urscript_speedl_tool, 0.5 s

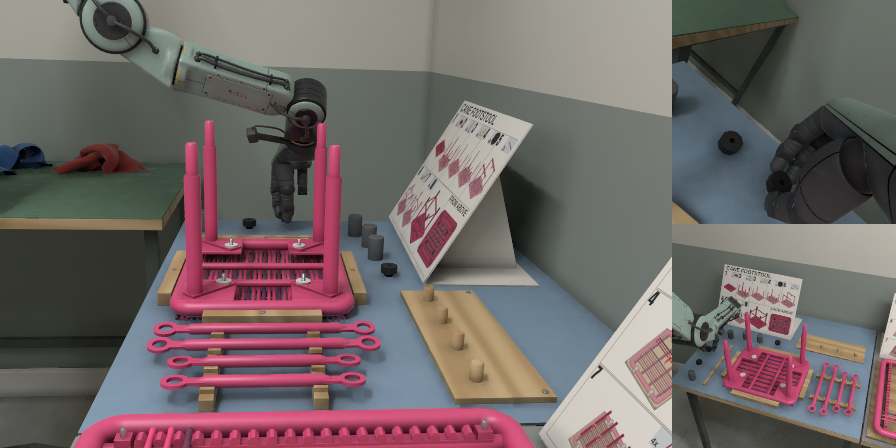R -92 333 1295, 1 100 0, -22 0 98, 19, tips 20 38 148, 31 77 150, 8 75 150, -13 50 69. Base. Camera 372, 1 27 96, 100 -3 0

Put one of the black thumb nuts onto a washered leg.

speedl(in_tool([0.080, -0.140, -0.090, -0.01, 0.00, 0.20]), a=5)
rq_move(245)
set_thumb([-0.001, 0.003, -0.001])
set_index([0.000, -0.002, 0.000])
set_middle([0.000, -0.002, -0.001])
set_ring([0.000, 0.002, -0.001])
set_base([0.000, 0.000, 0.000])
